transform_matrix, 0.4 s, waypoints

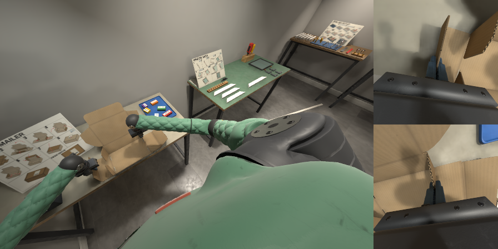R 721 -80 67, 17 0 -98, -3 -100 0, 2. L 676 257 54, 25 -1 -97, -2 -100 0, 3. Base. Camera 122 -43 844, 49 -38 -79, -60 -80 1
right matrix: 0.984 -0.025 0.175 0.721 -0.025 -1.000 -0.004 -0.080 0.175 0.000 -0.985 0.067; gripper: 0.002
left matrix: 0.967 -0.021 0.254 0.676 -0.020 -1.000 -0.009 0.257 0.255 0.004 -0.967 0.054; gripper: 0.003
base: 0.000 0.000 0.000

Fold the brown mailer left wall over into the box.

right matrix: 0.952 -0.023 0.304 0.710 -0.023 -1.000 -0.004 -0.080 0.304 -0.003 -0.953 0.057; gripper: 0.000
left matrix: 0.966 -0.012 0.259 0.676 -0.011 -1.000 -0.005 0.254 0.259 0.002 -0.966 0.076; gripper: 0.001
